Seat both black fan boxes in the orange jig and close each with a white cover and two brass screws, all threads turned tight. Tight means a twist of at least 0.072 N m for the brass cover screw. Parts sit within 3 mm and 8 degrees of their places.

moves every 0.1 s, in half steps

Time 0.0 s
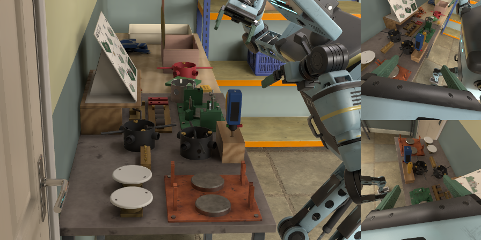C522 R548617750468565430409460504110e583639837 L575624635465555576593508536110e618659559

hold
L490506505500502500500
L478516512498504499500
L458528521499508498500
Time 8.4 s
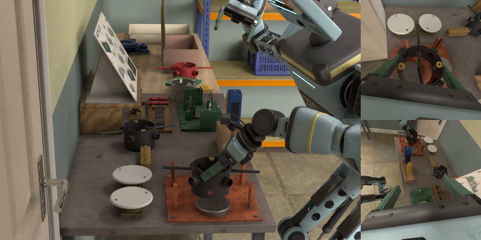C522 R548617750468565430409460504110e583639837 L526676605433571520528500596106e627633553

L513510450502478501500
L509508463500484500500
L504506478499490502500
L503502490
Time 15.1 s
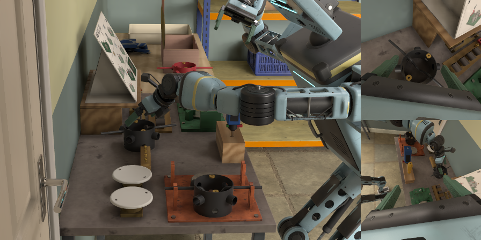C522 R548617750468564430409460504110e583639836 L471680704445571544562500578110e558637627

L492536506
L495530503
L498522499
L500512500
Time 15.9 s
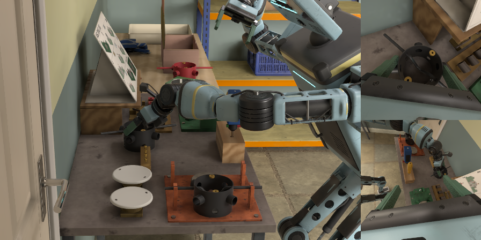C522 R548617750468565430409460504110e583639836 L470687705445571544562500578110e558641629

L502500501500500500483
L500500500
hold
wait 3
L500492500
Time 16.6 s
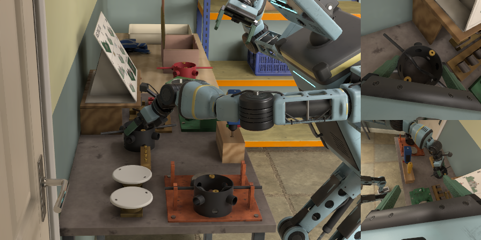C522 R548617750468564430409460504110e583639836 L470687705445571544562500578106e558641629

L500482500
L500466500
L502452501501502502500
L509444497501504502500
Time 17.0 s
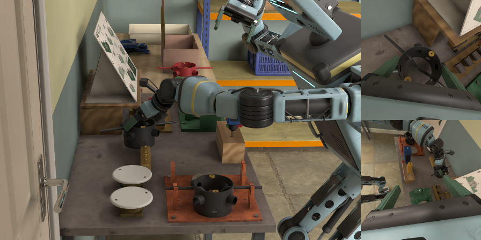C522 R548617750468564430409460504110e583639836 L470681705445571544563500578106e557638628

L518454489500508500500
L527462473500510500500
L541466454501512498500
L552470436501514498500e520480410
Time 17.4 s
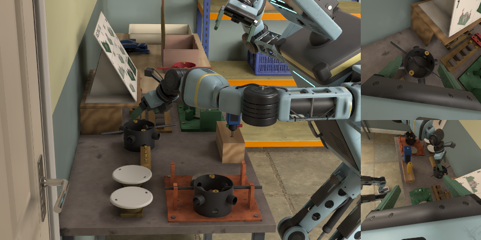C522 R548617750469564430409460504110e582639836 L476672699448571548568500573093e559634618

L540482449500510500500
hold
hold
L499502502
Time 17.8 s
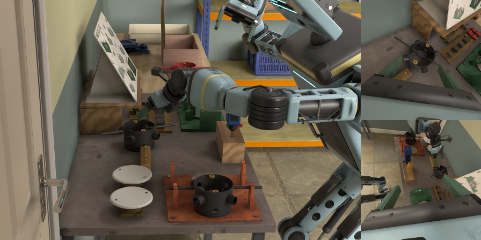C522 R548617750468564430409460504110e583639836 L482669693450570550571500570093e562632609

hold
hold
L500500500500500500517
hold
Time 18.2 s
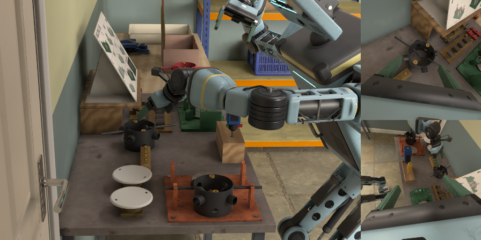C522 R548617750468564430409460504110e583639836 L482669692450571550571500570097e562632609

hold
hold
hold
hold
L490504512500496500500
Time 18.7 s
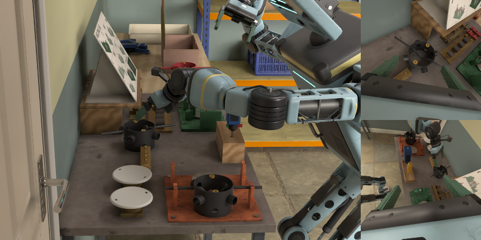C522 R548617750468565430409460504110e583639836 L481670693450571550571500571110e562632609

L481508522500490500500
L473514534500484500500
L470514539500480500500
L475512534500484500500
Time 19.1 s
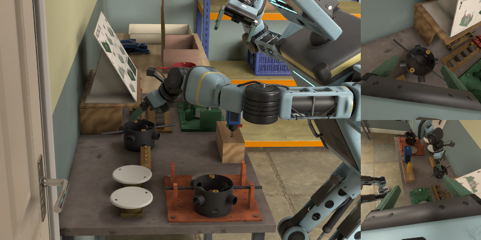C522 R548617750468565430409460504110e583639836 L476672700445571544562500579110e559632618

L482508524500488500500
L488506511500492500500
L494502507
hold
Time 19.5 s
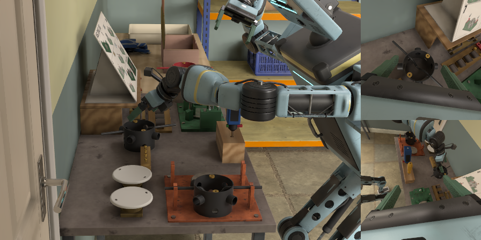C522 R548617750468565430409460504110e583639836 L473673702443571541558500581110e558632624

hold
hold
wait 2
L497510503
L493522504
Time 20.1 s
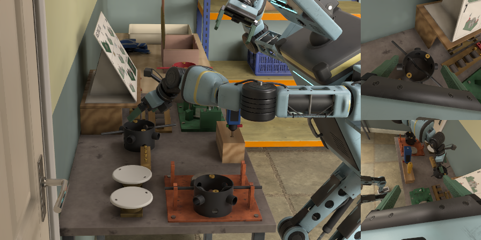C522 R548617750468564430409460504110e583639836 L473675703443571541558500581110e558633624

L489532507500498500500
L487538509
L489538507
L492536506
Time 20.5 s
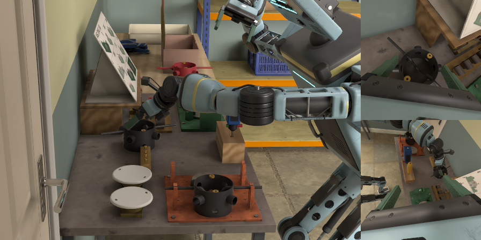C522 R548617750468565430409460504110e583639836 L471683705442571541558500582110e557637628

L496528501
L500520500
L500512500
hold
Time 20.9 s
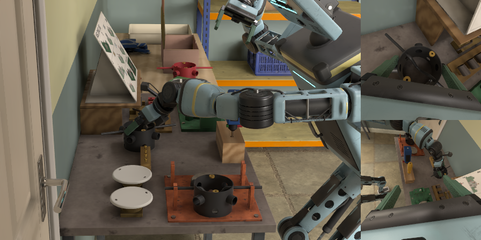C522 R548617750468565430409460504110e583639836 L470686705442571541558500582110e557640629

L500502500
L500500500500500500483
L500500500
hold
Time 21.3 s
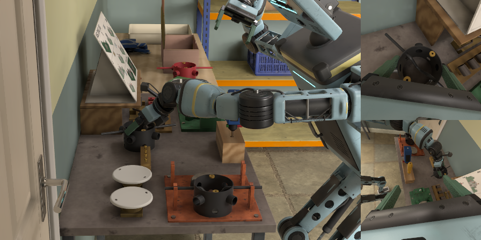C522 R548617750468565430409460504110e583639836 L470687705442571541558500582106e557640630

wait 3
L500492500
L500482500
L500466500
L502452501
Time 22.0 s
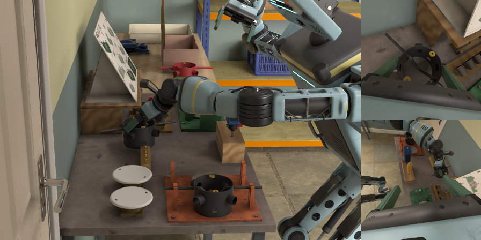C522 R547617750469565430409460504110e583639836 L470683705443571541558500582106e557639629

L509446497501504502500
L518446489501508502500
L529448471500512500500
L543454452500514500500
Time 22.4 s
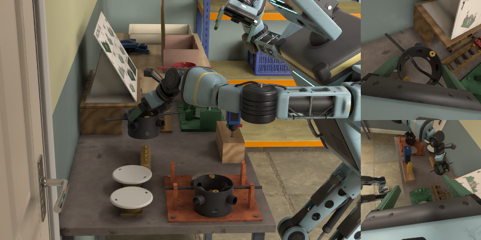C522 R547617750469564430409460504110e583639836 L475673701446571544563500578106e558633623

L553462434501514502500e523480402
L560474424502514501500e530484398
L562484418500514500500
L561490416500512500500
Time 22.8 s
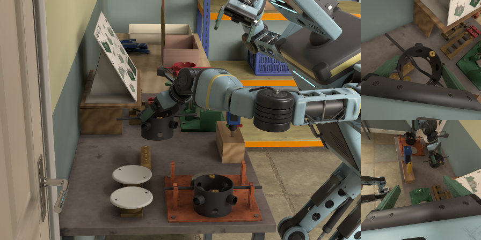C522 R548617750469564430409460504110e582639836 L488668684450571550571500571106e565630601

L562498416500510500500
L562500416500510500500
L564500419502510501500
L564502419502508501500e568506420
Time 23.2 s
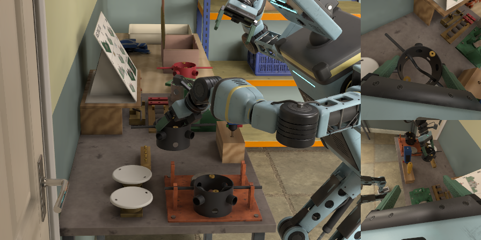C522 R548617750469564430409460504110e582640836 L501668667454571554576500565106e576632582

L566506419500508500500e569504429
L566510417500508500500e577508431
L564514419500506500500e579514438
L561520420500504500500e581516445
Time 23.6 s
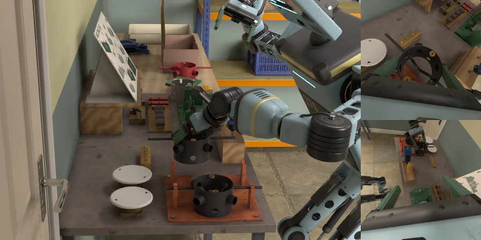C522 R548617750468564430409460504110e583639836 L515672649457571555579500562106e593634567

L556522425500504500500e581514451
L547522433502504501500e572512463
L536518448e555512475
L525514464500502500500e538506484
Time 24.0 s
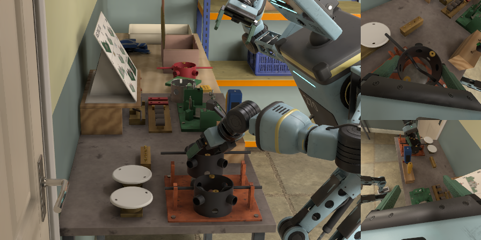C522 R548617750468564430409460504110e582639836 L524676636458571557580500560106e608637559

L515508477
L510504488
hold
hold
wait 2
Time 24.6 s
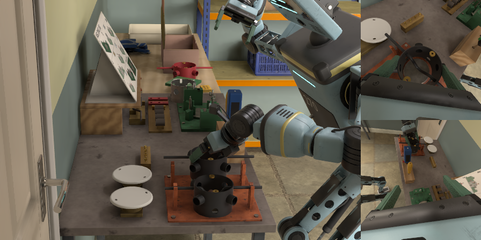C522 R548617750469565430409460504110e582639836 L526678634458571557581500559106e611638558

hold
L500498500
L498502499500498500500
L498506499
L500508500
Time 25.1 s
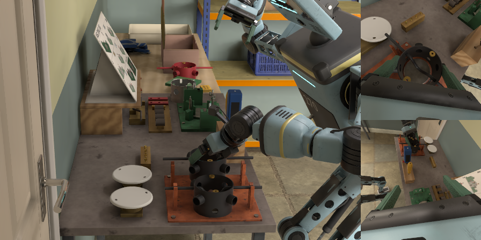C522 R548617750468565430409460504110e582639836 L525679634458571556580500560106e611638558

L500514500
L500518500
L502516499
L502514499
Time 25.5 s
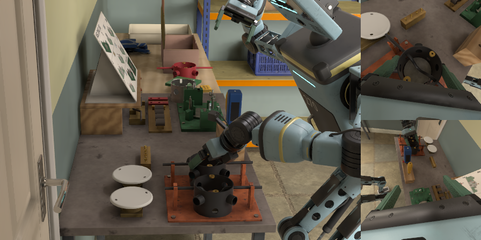C522 R548617750468565430409460504110e582639836 L525683634458571556580500560106e610639558

L502506501
L500502500
L500500500
hold
hold
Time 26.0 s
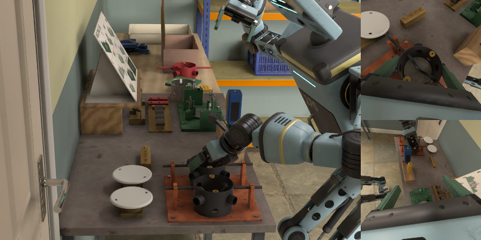C522 R548617750468565430409460504110e582639836 L525684634458571556580500560106e611640558

L499502502498500499510
hold
L500504500
hold
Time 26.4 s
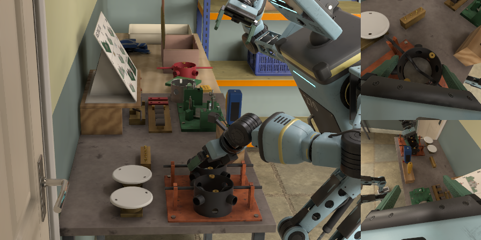C522 R548617750468564430409460504110e582639836 L525684635458571556580500560110e610640558

hold
hold
hold
L500492500
L500480500
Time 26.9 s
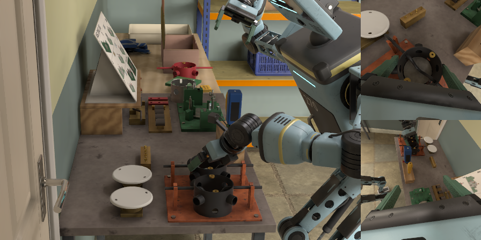C522 R548617750468565430409460504110e582640836 L525684634458572556580500560110e610640558

L502468499
L501464496500498500500
L489466486497492497500
L476472474493484494500
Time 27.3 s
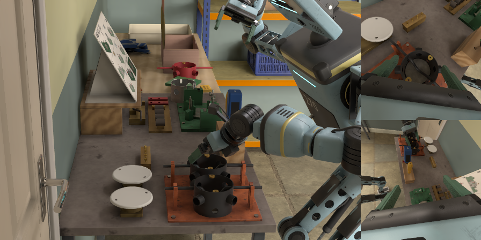C522 R548617750468564430409460504110e582639836 L525677633457572554578500562110e610637558

L454480457488476490500e477474508
L437488439487470488500e464474514
L426496432488468486500e456478520
L425506430488466484500
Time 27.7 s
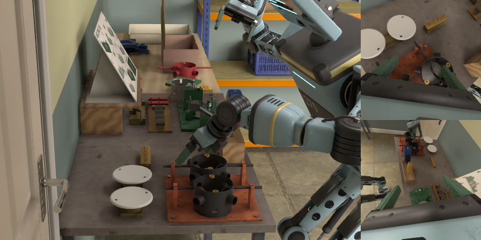C522 R548616750468564430409460504110e583639837 L512674621455580539564500577110e603633561

L427514430488466484500
L431522431490466485500
L433526432490466485500
L438530434492466485500
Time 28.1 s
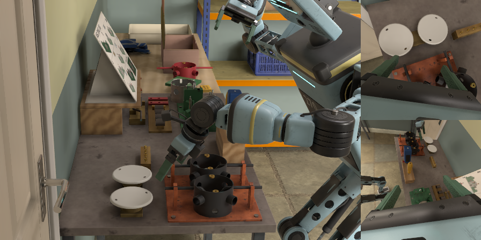C522 R548617750468565430409460504110e583639836 L497678606458588521543499590110e592631568

L447530440494468486500
L455528449493472488500
L465522463495478490500
L476516474498484493500
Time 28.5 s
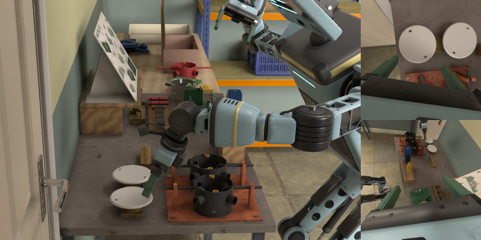C522 R548617750468565430409460504110e583639836 L487684595463593509523500597110e582632576

L486510483499490496500
L492506491
L497502497498498499500
hold
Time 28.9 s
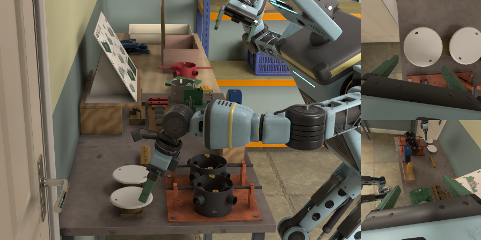C522 R548617750468565430409460504110e583639836 L484685593465593507518500598110e580632578

hold
hold
hold
L498510501
L493518502
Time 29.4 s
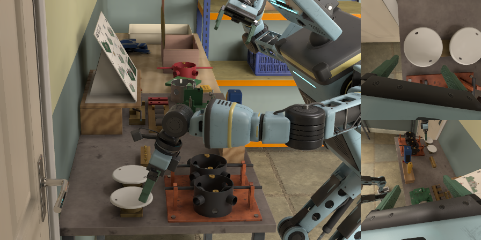C522 R548617750468564430409460504110e583639836 L484686593465593506518500598110e580633579

L489526503
L487528502
L489526503
L489520503
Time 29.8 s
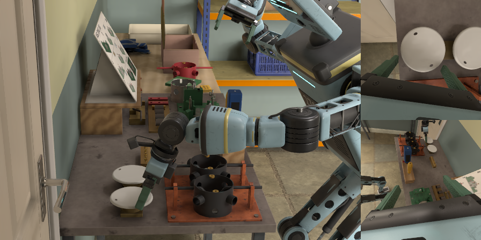C522 R548617750468565430409460504110e583639836 L482691593465593506518500598110e577635581

L489512503
L487508502
L489502503
L491500502
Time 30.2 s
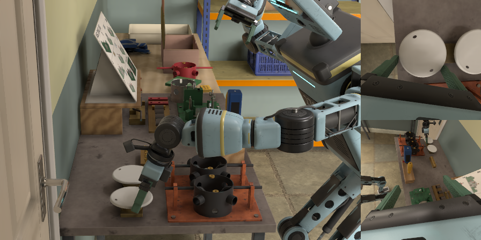C522 R548617750468565430409460504110e583639836 L479693594465593506518500598110e575637584

hold
hold
hold
L500500500500500500496
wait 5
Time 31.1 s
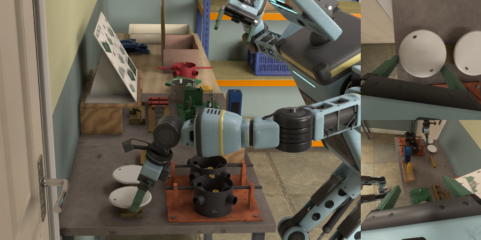C522 R548617750468564430409460504110e583639836 L479693594465593506518500598109e574637585

L500492500500502500505
L500484500
L500470500
L502460501500498500500
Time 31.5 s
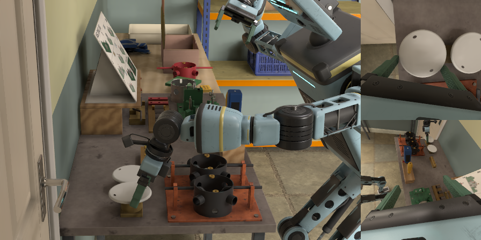C522 R548617750468564430409460504110e583639836 L479689594465593507519500598109e574635585

L508458500500490500500
L515464500499480502500
L526472504500474500500e524470476
L534472506502470501500
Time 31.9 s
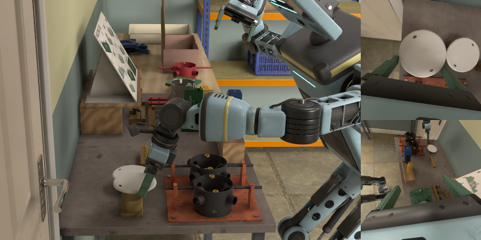C522 R548616750468564430409460504110e582639836 L483681595464593501503500600109e578630581

L542476506500470500500
L548482508500470500500
L550482508500468500500
L554484508500468500500
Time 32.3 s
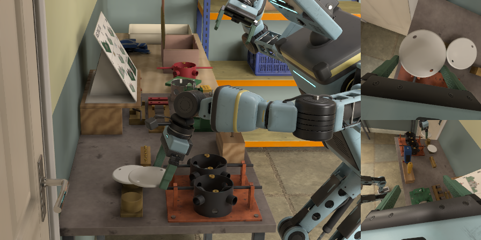C522 R548617750469564430409460504110e582640836 L493677596465593492480500598109e584625575

L557486511500466500500
L561488512500466500500
L563490512500466500500
L566492511501466498500
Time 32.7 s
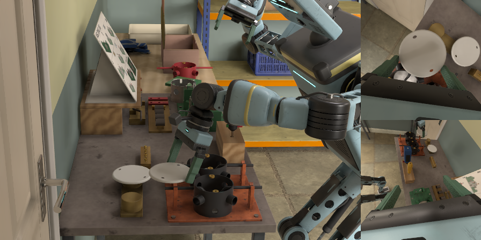C522 R548617750469564430409460504110e582640836 L507675599467593483456500590109e591623570

L567494512501464498500e523488486
L567498514500464500500e522484488
L567502514500464500500
L567508514500466500500
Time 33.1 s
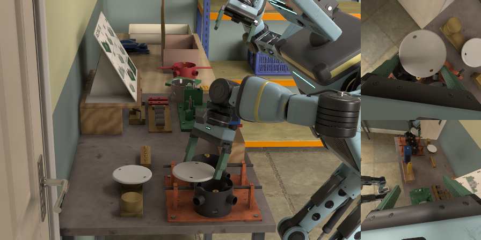C522 R548617750468564430409460504110e583639837 L522675601473593475434501575109e596620567

L559516513500468500500
L549524510501472498500
L535524508501478498500
L523520507500484500500
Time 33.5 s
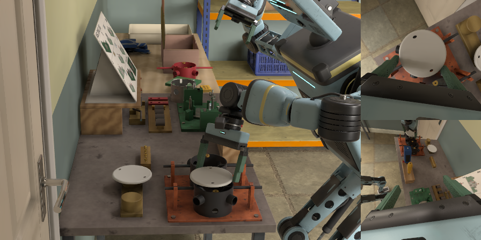C522 R548617750468564430409460504110e583639837 L531680604478593471421501561109e597622565

L513514504500490500500
L506510502
L502504501500498500500
hold
